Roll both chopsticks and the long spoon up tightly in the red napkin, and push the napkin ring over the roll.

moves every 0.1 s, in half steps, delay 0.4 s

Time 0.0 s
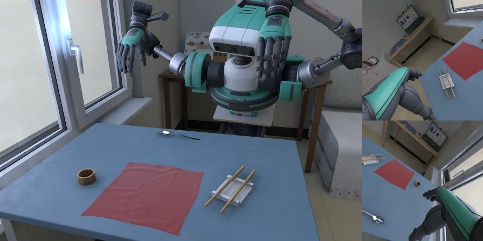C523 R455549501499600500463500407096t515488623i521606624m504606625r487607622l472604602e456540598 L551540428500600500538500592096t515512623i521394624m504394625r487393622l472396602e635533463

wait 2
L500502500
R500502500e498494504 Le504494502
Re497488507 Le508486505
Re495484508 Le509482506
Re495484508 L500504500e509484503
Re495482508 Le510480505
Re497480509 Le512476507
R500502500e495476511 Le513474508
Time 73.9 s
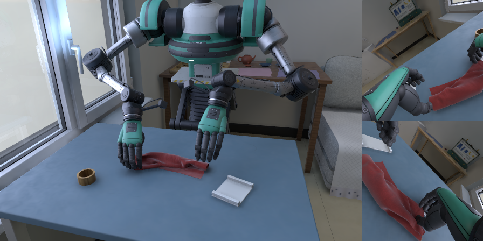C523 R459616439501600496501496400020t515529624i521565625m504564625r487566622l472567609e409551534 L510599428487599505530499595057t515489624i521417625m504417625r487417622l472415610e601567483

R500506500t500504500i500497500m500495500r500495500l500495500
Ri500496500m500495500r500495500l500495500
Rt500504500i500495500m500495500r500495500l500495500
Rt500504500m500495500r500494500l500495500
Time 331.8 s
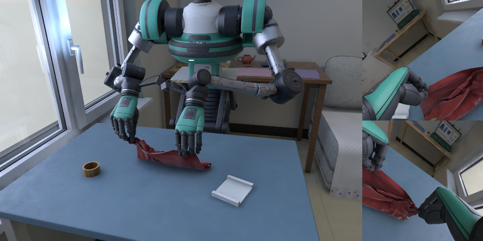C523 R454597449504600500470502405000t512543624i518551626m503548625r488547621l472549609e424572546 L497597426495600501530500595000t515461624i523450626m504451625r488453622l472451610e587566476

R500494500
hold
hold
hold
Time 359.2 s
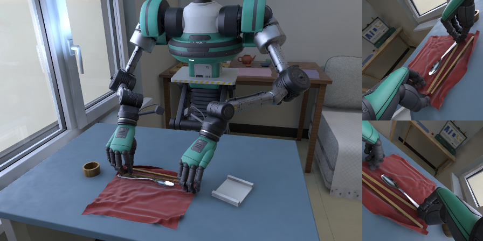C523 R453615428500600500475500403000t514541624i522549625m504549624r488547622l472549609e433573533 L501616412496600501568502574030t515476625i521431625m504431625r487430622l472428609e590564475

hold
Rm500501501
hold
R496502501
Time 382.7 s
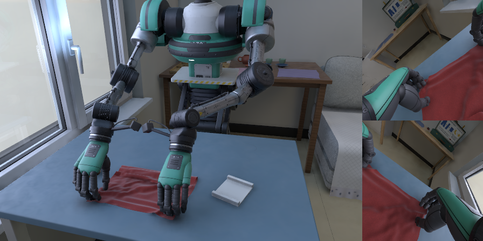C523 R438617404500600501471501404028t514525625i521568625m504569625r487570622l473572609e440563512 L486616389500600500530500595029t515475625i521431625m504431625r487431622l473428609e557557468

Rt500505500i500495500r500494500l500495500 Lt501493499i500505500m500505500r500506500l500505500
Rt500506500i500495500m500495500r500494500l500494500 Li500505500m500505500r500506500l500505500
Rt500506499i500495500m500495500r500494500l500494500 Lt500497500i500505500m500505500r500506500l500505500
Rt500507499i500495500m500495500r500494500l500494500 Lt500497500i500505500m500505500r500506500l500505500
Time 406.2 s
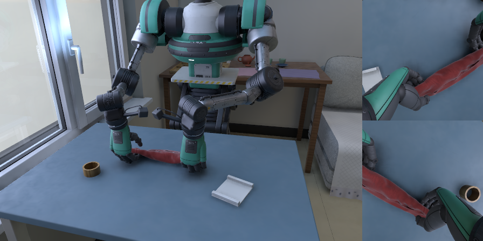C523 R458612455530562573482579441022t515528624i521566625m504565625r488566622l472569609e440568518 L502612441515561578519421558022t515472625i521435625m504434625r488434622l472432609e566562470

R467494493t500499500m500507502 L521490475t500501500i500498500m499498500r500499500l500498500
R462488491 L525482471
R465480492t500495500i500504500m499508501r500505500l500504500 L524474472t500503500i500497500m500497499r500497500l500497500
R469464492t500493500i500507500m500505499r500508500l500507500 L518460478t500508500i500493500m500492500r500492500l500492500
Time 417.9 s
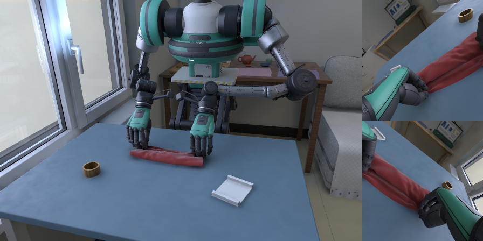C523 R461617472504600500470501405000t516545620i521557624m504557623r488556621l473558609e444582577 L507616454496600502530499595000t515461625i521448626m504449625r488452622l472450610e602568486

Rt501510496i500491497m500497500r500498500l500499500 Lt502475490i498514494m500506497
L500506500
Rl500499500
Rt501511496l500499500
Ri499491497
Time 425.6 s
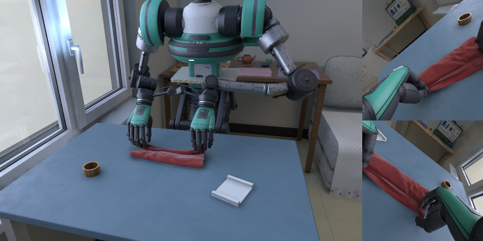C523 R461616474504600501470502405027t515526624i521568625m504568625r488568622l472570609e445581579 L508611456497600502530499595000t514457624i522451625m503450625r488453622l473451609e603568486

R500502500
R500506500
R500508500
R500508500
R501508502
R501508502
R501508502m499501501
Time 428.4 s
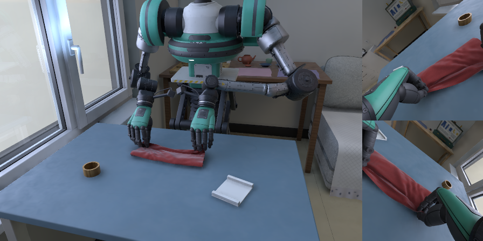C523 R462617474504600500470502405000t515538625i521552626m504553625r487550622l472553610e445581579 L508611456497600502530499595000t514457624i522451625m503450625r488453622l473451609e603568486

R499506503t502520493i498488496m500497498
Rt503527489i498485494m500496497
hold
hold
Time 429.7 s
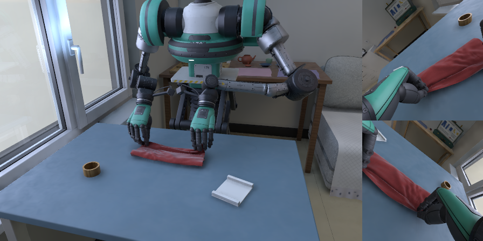C523 R461613473504600501470502405000t515540625i522552626m503549625r488547621l472549610e444582576 L508609455497600502530499595000t514457624i522451625m503450625r488453622l473451609e602567485

R490464467 L491472471
R488468464 L490474467
R488472462 L489472466
R488474464 L490474467
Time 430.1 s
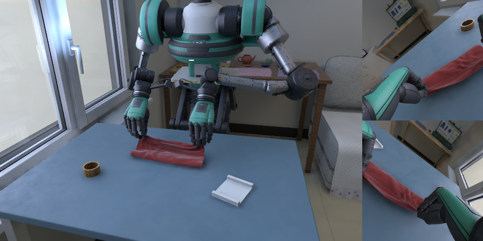C523 R460604468504600501470502405000t515540625i522552626m503549625r488547621l472549610e444583568 L506603451497600502530499595000t514457624i522451625m503450625r488453622l473451609e601565481

R493482477 L492482479
hold
hold
hold
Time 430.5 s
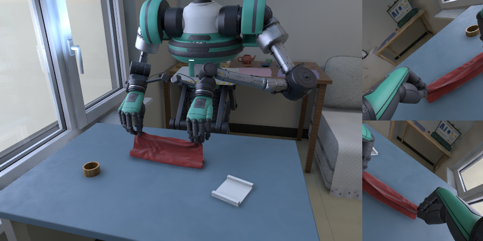C523 R457598460504600501470502405000t515540625i522552626m503549625r488547621l472549610e443584557 L504597444497600502530499595000t514457624i522451625m503450625r488453622l473451609e597564478

hold
hold
hold
hold
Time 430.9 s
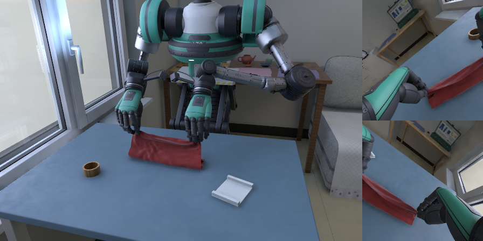C523 R457596458504600501470502405000t515540625i522552626m503549625r488547621l472549610e443584556 L504595442497600502530499595000t514457624i522451625m503450625r488453622l473451609e596564477

R499492503 L501492504
R500486504 L502486506
R502482506 L502484506
R502482506 L502484506
R501482504 L500482506
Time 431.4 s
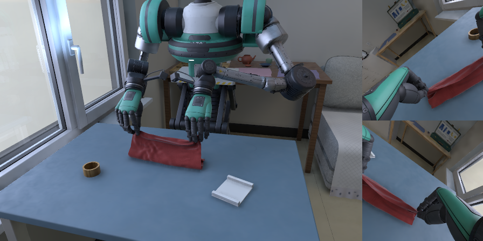C523 R457596458504600501470502405000t515540625i522552626m503549625r488547621l472549610e443584556 L504595443497600502530499595000t514457624i522451625m503450625r488453622l473451609e597564477

R501482504 L500482506
R502482506 L500484506
R502484506 L502484506
R501490502 L501490504
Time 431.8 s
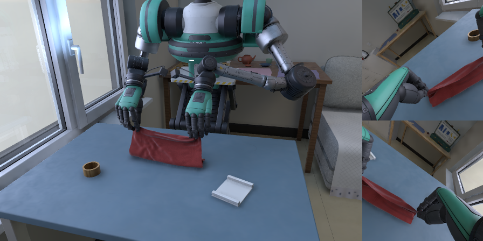C523 R457592459504600501470502405000t515540625i522552626m503549625r488547621l472549610e443583555 L504592444497600502530499595000t514457624i522451625m503450625r488453622l473451609e596563477

hold
hold
hold
hold
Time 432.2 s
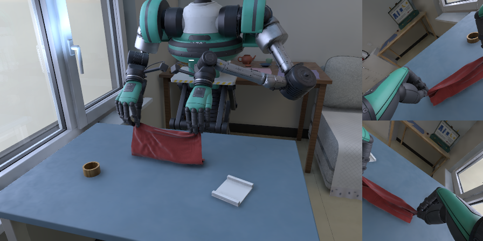C523 R457589460504600501470502405000t515540625i522552626m503549625r488547621l472549610e443583554 L504588445497600502530499595000t514457624i522451625m503450625r488453622l473451609e596563476

R501494504 L501490504
R503488507 L502480506
R503486507 L503474507e498490490
R503488507 L503474507
R501488508 L503476507
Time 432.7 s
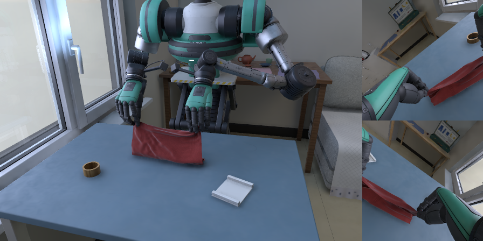C523 R457589460504600501470502405000t515540625i522552626m503549625r488547621l472549610e443583554 L504588445497600502530499595000t514457624i522451625m503450625r488453622l473451609e596563476

R501488508 L501478508
L500486506
L501494502
hold
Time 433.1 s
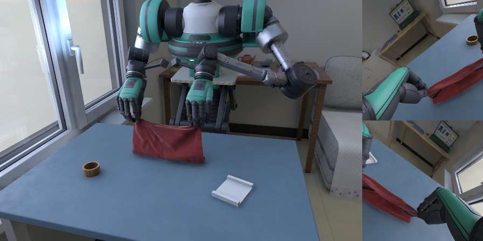C523 R458586462504600501470502405000t515540625i522552626m503549625r488547621l472549610e443583553 L505583447497600502530499595000t514457624i522451625m503450625r488453622l473451609e596561474

hold
hold
hold
hold
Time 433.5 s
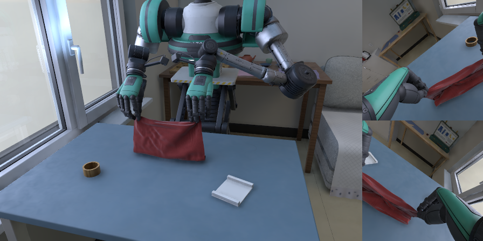C523 R458585463504600501470502405000t515540625i522552626m503549625r488547621l472549610e443583553 L505581448497600502530499595000t514457624i522451625m503450625r488453622l473451609e595561474

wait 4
R508506521502500499500 L506506521504500499500
R514512542506500498500 L514514542506500498500
R516516549506500500500 L517518551506500498500
R516520549506500500500 L516520549507500497500
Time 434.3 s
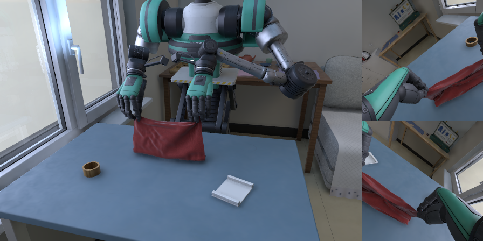C523 R458585463504600501470502405000t515540625i522552626m503549625r488547621l472549610e443583553 L505581447497600502530499595000t514457624i522451625m503450625r488453622l473451609e595561474

R515526546509500496500 L514524548509500496500
R512530543511500496500 L512528544509500496500
R511534541511500496500 L514534542509500496500
R512538538511500496500 L514538542511500496500
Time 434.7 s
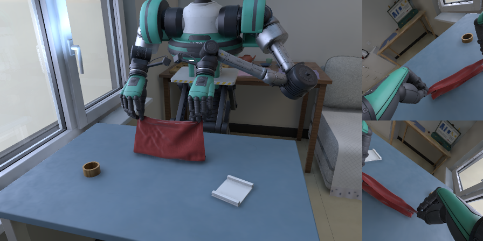C523 R461588471505600504470506405000t515540625i522552626m503549625r488547621l472549610e443584562 L508584456498600506530495595000t514457624i522451625m503450625r488453622l473451609e598563477

R510542533510500498500 L512540538511500496500e515504516
R508544527510500498500 L510540533509500496500e516504513
R506546521509500496500 L508544527507500497500
R506546517509500496500 L507548523508500499500
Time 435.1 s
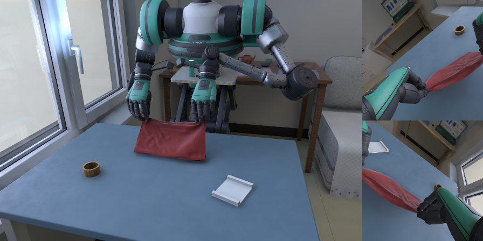C523 R463595481508599512470514406000t515540625i522552626m503549625r488547621l472549610e444583571 L511591466501599513530488595000t514456624i522451625m503450625r488453622l473451609e601566482

R505540513 L506544517508500499500
R504538509502500499500 L505540513506500498500
R502536506502500499500 L504538509504500499500
R501532504 L501538508
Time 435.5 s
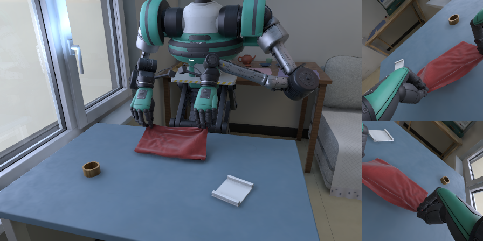C523 R465605487510598519471521407000t515540625i522552626m503549625r488547621l472549610e445582577 L513600473503598520530481594000t514456624i522451625m503450625r488453622l473451609e604567485

R500518500 L501536504502500499500
L501530504
L501518502
hold
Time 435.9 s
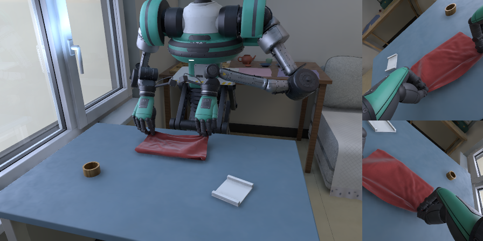C523 R466613489510597522471524407000t515540625i522552626m503549625r488547621l472549610e446581581 L514609476504597524529476593000t514456624i522451625m503450625r488453622l473451609e605568488

hold
hold
Rt502522491i498487495m501497498r500502501l500501500 Lt503483492i498510496m501505497r500498500l499498500
Rt501509496i499498499m501505500r499509501l499507500 Lt502495497i499499499m501497499r499492500l499494500
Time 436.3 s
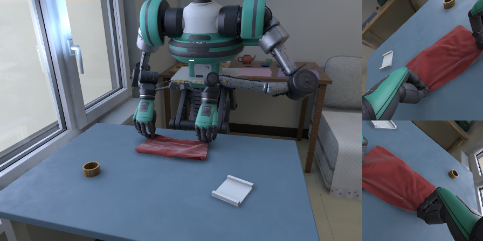C523 R466614488510597521471524407000t515540625i522552626m503549625r488547621l472549610e446581581 L514614477504597524529476592000t514456624i522451625m503450625r488453622l473451609e605569489

Rt500494499i500508500m501513501r499516501l499513500 Lt501510500i500489501m501489500r500485500l499487500
Rt501489499i500508498m500514500r500513500l499516500 Lt501515501i501486501m500486500r500484500l500485500
Rt501486500i500513498m500512500r501509499l501508500 Lt502516501i500487500m500487500l500490500
Rt500491500i500509499m500506500r501505499l501506500 Lt500509501i500492499m500494500l501493500
Ri500505501m500502501 Lt500503500
Rt500500501i500500501
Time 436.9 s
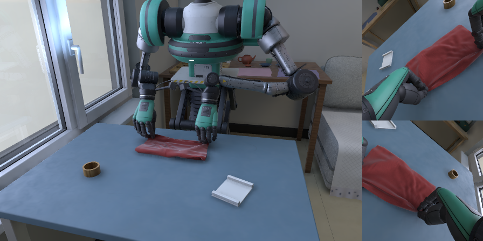C523 R466614488510597521471524407002t515540624i521555626m504557625r487558622l471558610e446581581 L514614477504597524529476592000t514460623i521446626m504443625r487443622l472443609e606569489

R501488502 L500486500t500499500
R501466502t500501500 L500464500
R498456494498498501500t500498500i500503500m500502500r500503500l500503500 L497454493498500501500t500502500i500497500m500498500r500497500l500497500
R494464479494498500500i500503500 L493464475493500505500e496488482
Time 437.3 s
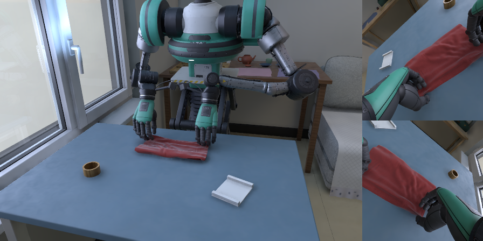C523 R466614488510597521471524407022t515528624i521566625m504565625r488565621l472566610e446581581 L514614477504597524529476592022t515472624i521436625m504435625r488435622l472434609e606569489

R492478460487500500500t500496500i500504500m500504500r500505500l500505500 L485480454488500507500t500505500i500494500m500495500r500494500l500494500
R488490445484502502500t500494500i500505500m500505500r500506500l500506500 L481492439484500508500t500505500i500495500m500495500r500495500l500494500
R486496439482502503500t500496500r500504500l500504500 L478496431483500511500t500505500i500496500r500495500
R486498439480500503500t500493500i500507500m500507500r500507500l500507500 L479498427481500511500t500507500i500494500m500493500r500494500l500494500
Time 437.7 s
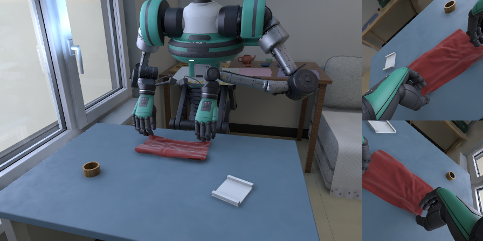C523 R466608488510597520471522407023t515528625i521566625m504566626r488566621l472568610e445582578 L514607475503597523529477593023t515472624i521434625m504434625r488434622l473432609e605568487

R486502445482500503500t500497500i500503500m500503500r500502500l500503500 L481502437482500509500t500504500i500496500m500496500r500496500l500497500
R488512457486500503500t500493500i500506500m500506500r500506500l501506499 L486512452486498508500t500506500i500494500m500494500r500494500l500494500
R491522471490500502500 L490522467491498505500
R496532482 L493532481
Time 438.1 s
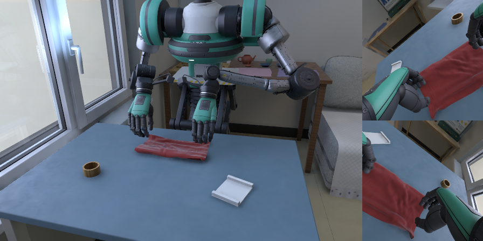C523 R463606475509599508470510405034t515523625i521571626m504571626r488572621l472574610e445583572 L509605461496599511531490595034t515478624i521429625m504429625r488428622l472426610e604566485

R496528491 L497528493e500500500
R499514498 L501514497
hold
hold
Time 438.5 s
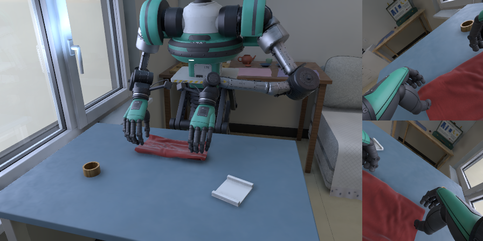C523 R460609466507600499471502404046t515516625i521578626m504577626r488578621l473580609e445583570 L506609451492600503530500595046t515484624i521422625m504422625r487421622l472419610e603567485

hold
R500508500m500501500l500501500 L500508500t500501500i500499500
R499514498t500499500i500501500r500501500 L499514498m500499500r500499500l500499500
R500518500 L497516499
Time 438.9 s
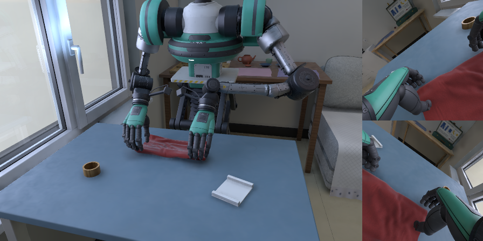C523 R460612466507600499470501404048t515515625i521578626m504578626r488579621l473580609e446583571 L506612451492600503530500595047t515484624i521422625m504422625r487421622l472419610e603566484

R500516500 L497514499
R500510500 L500508500
hold
hold
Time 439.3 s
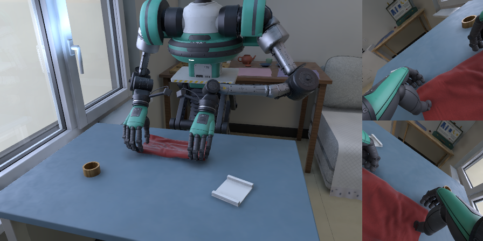C523 R460614466507600499470501404049t515515625i521578626m504579626r488579621l473581609e446583571 L506614450492600503530500595048t515485624i521421625m504421625r487421622l472419610e603567485

hold
hold
R500498500
hold
R500498500
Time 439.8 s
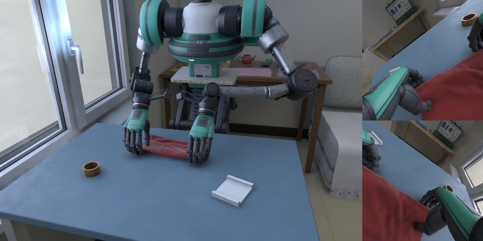C523 R460616466507600499470501404049t515514625i521579626m504579626r488579621l473581609e446583572 L506615450492600503530500595049t515485624i521421625m504421625r487420622l472418610e603567485

hold
L500500500
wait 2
R500500500
R500502500 L500502500
R500504500 L500504500
R500506500 L500504500
L500504500
Rm500501500
Lm500499501
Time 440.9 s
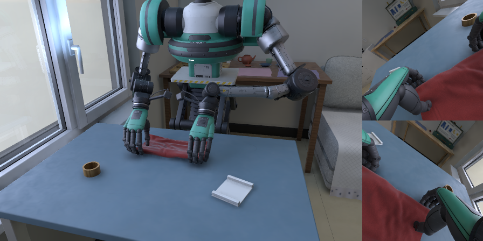C523 R460616465507600499470501404049t515514625i521579626m504579626r488579621l473581609e446583572 L506616450492600503530500595049t515485624i521421625m504421625r487420622l472418610e603567485

hold
Rm500501500
Rt500505500i500495500m500495500r500495500l500494500 Lt500495500i500505500m500504501r500505500l500503500
L501502502
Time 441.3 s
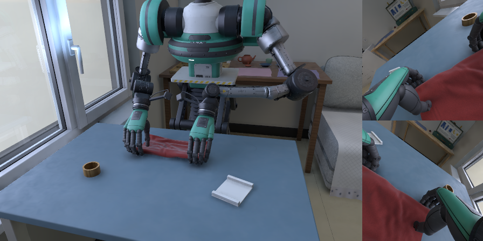C523 R460617465507600499470501404049t515514625i521579626m504579625r488579621l473581609e446583572 L506616450492600502530500595049t515485624i521421625m504421625r487420622l472418610e603567485

Rt500505500i500495500l500494500 Lt500495500i500505500m500505500r500505500l500503500
Rt500505500i500494500m500495500r500496500l500494500 Lt500496500i500505500m500505500r500506500l500503500
Rt500505500i500494500m500495500r500496500l500494500 L501502502t500496500i500505500m500505500r500506500l500504500
Rt500505500i500494500m500495500r500496500l500495500 Lt500496500i500505500m500505500r500506500
R500502500t500505500i500494500m500495500r500496500l500495500 Lt500496500i500505500m500505500r500506500l500504500
Rt500505500i500494500m500495500r500496500l500495500 L500502500t500496500i500505500m500505500r500506500l500504500
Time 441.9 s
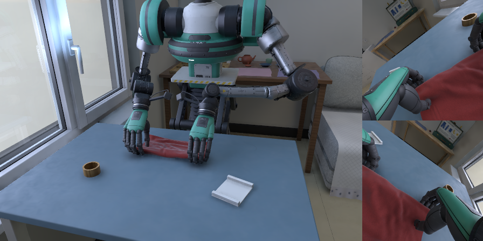C523 R460617465507600499470501404040t515519625i521574626m504575625r488575621l473575609e446583572 L506616450492600502530501595040t515481624i521426625m504424625r487425622l472421610e603568485

Rt500505500i500494500r500496500l500495500 Lt500496500i500505500m500505500r500506500l500504500
Rt500506500i500494500m500496501r500496500l500496500 Lt500495500i500505500m500505500r500506500l500505500
Rt500506500i500494500m500496501r500496500l500496500 Lt500495500i500505500m500505500r500506500l500505500
Rt500506499i500494499m500495500r500496500l500496500 Lt500495500i500505500m500505500r500506500l500506500
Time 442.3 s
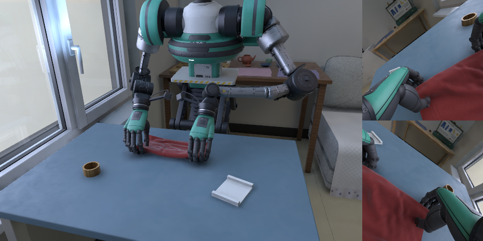C523 R460617465507600499470501404028t515525625i521566626m504569625r488570621l473568609e446583572 L506616450492600502530500595030t515476625i521433625m504430625r487433622l472426610e603568485

Rt500507499i500493499m500494499r500496500l500496500 Lt500495500i500505500m500504500r500506500l501506500
Rt500503499i500492499m500494500r500496500l500496500 Lt500495500i500506500m500504500r500506499l501506500
Ri500497499m500495500r500496500l500496500 Lt500494500i500506500m500504501r500506499l500506500
Rm500495500r500496500l500496500 Lt500493499i500507499m500504500r500506500l500506500
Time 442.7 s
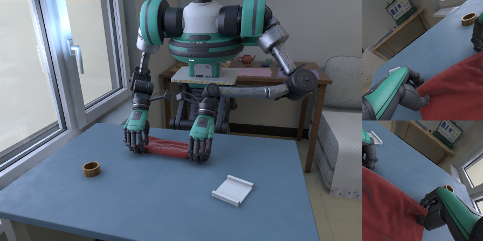C523 R460617465507600499470501404018t515529625i521561626m504565626r488565621l472563609e446583572 L506616450492600503530500595020t515472625i521439625m504435625r487440622l472432610e603568485

Rm500494500r500496500l500496500 Lt500492499i499508499m500505500r500505500l500506500
Rm500494500r500496500l500496500 Lt500497499i499504499m500506500r500505500l500506500
Rm500494500r500496500l500496500 Ll500506500
R501502502m500492499r500496500l500495500 L500502500m500506500l500506499
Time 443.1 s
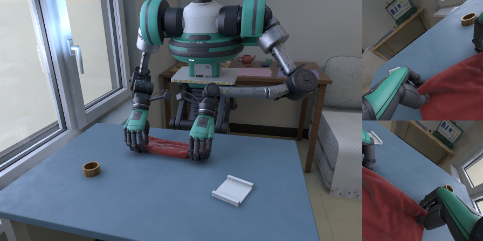C523 R460617465507600499470501404015t515529625i521558626m504559626r488560621l472558609e446583572 L506616450492600503530500595012t515469625i522442627m504440626r487448621l472439610e603568485

Rt501506499m500496498r500495500l500499500 Lm500507499l500505499
Rt501511498i499497499m501495497 L501502502m500507499
Rt501512497i499496499r500497500l501501500 Lm500508498
R500502500 Lt501490498i500504499m500503498
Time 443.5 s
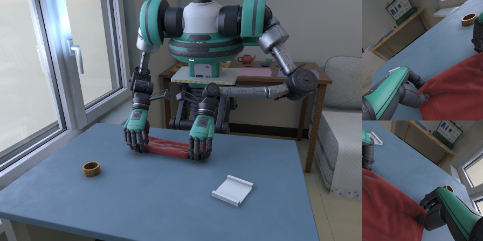C523 R460616465507600499471501404014t515528625i521558625m504557627r488555621l472553609e446583571 L506616450491600502530500595010t515469625i521444626m504444626r487453622l472447610e603567485

L502502499t501485496i500506498m500504497
R499502498t500510498i500497499
L499502498t501487497
Ri500497499
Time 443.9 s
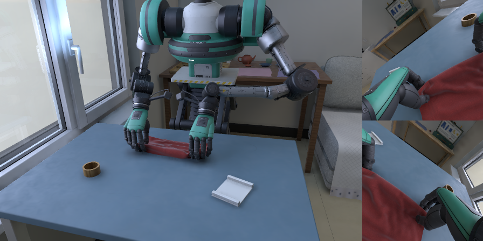C523 R460616466507600499471501404011t515531625i521556625m504556626r488551621l472552609e446583572 L506615450492600502530500595009t514471626i521446626m504448627r487453622l472451609e603567485

Rt501510497i500496499m500495498r500499500
Rt500508498l500499500
Ri500497499
Rm500496499
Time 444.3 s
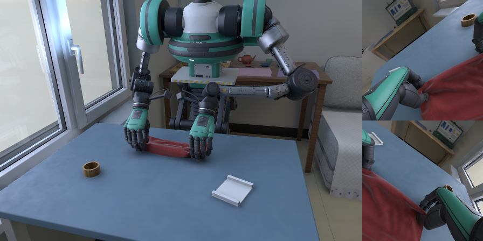C523 R460616466507600499471501404008t515533624i521556625m504556626r488550621l473552609e446583571 L506615451491600503530500595002t514466624i521449625m503447626r487453622l472451609e603567485

hold
hold
hold
R499498498498500501500 L499498498
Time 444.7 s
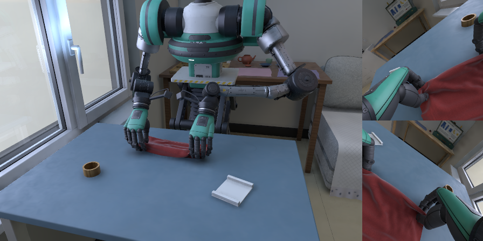C523 R460616466507600499470501404007t515532625i521555625m504555626r488549621l473551609e446583571 L506615451491600503530500595002t514465625i521449625m503447626r487453622l472451609e603567485

R500490496496500501500 L499490498
R501478497491500504500 L500478500494500502500
R500466500486500503500t501508498i500498499m500496498r500499500 L501466502487500505500
R501462504484500504500t501507498i500497499l500499500 L500462504484500504500
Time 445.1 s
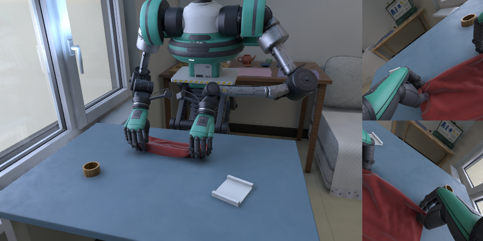C523 R460616466507600499470501404007t515532625i521555625m504555626r488549621l473551609e446583572 L506615451492600503530500595002t514465625i521449625m503447626r487453622l472451609e603567485

R501466504487500505500 L500466504484500504500
R501478502491500504500 L500480500
hold
Rt501507498 L499498498
